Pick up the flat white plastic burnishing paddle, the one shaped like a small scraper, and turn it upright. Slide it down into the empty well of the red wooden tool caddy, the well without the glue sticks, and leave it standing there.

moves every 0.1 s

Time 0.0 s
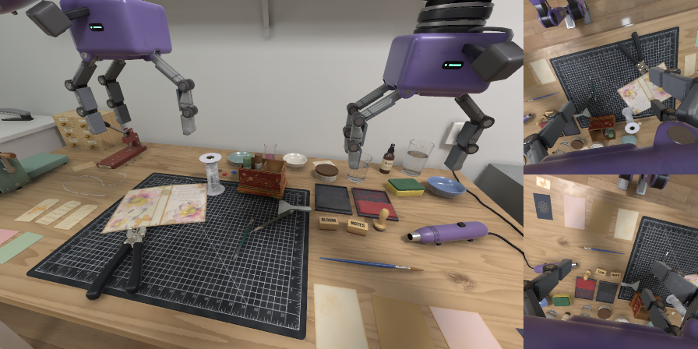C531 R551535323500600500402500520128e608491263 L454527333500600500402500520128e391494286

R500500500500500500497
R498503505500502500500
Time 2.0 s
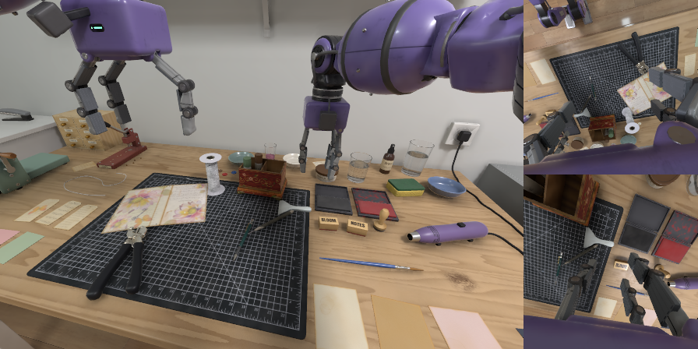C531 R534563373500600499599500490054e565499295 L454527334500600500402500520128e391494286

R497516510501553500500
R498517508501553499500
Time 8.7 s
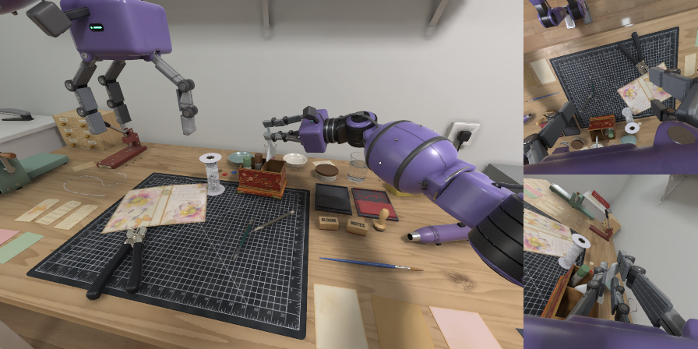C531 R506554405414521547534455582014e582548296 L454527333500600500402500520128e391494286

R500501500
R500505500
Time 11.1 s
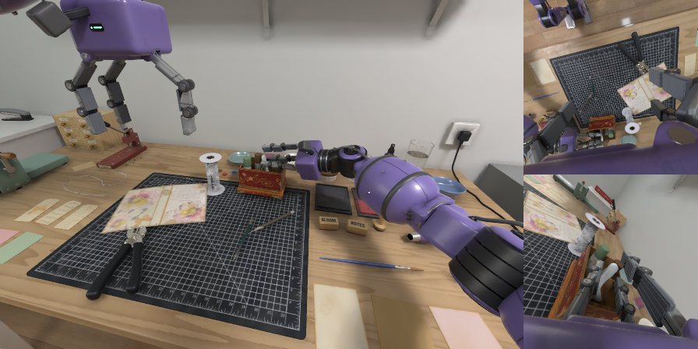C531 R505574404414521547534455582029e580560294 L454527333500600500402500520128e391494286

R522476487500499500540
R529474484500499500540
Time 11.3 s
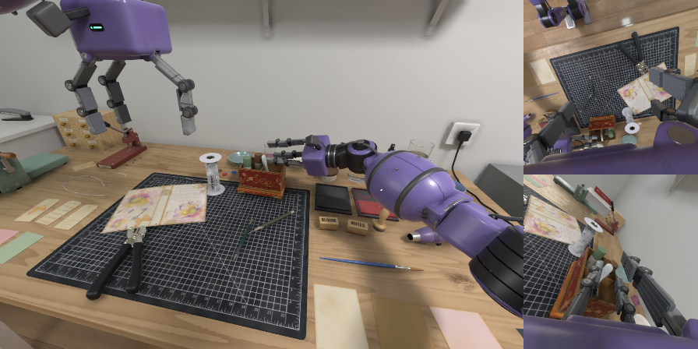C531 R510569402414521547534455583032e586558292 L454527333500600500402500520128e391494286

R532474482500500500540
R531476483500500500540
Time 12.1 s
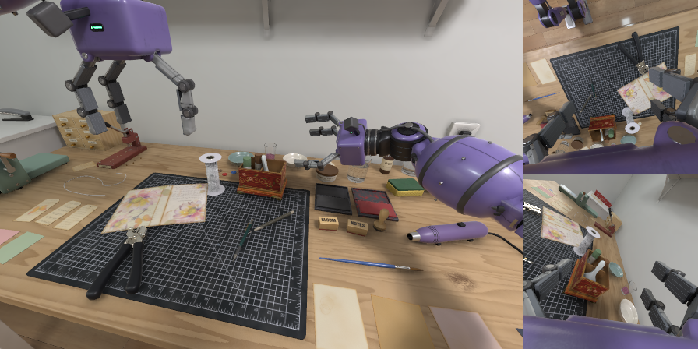C531 R527557393415522547534455582128e602551283 L454527333500600500402500520128e391494286

hold
hold
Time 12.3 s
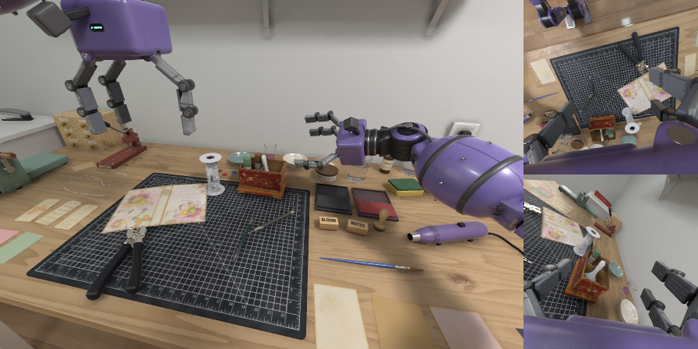C531 R527557393414522547534455582128e602551283 L454527333500600500402500520128e391494286

hold
hold
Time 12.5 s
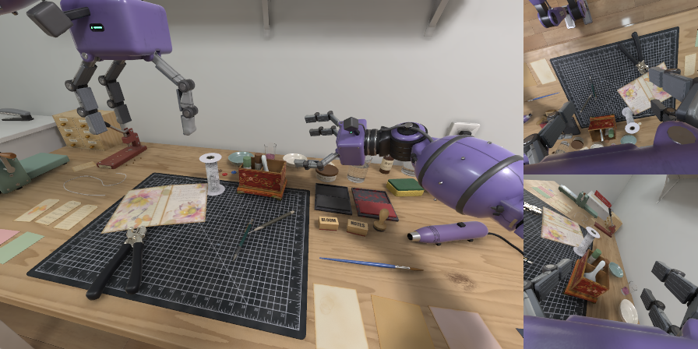C531 R527557393414522547534455582128e602551283 L454527333500600500402500520128e391494286

hold
hold
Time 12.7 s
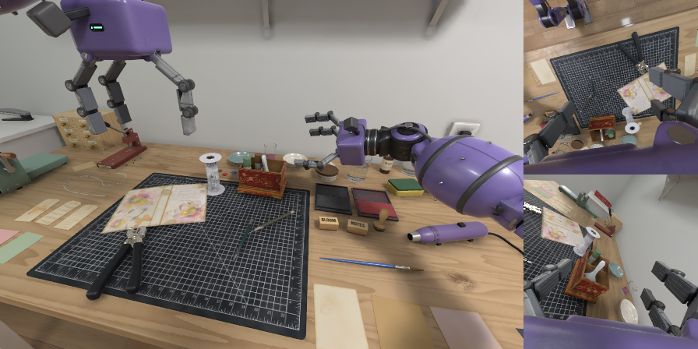C531 R527557393414522547534455582128e602551283 L454527333500600500402500520128e391494286

done
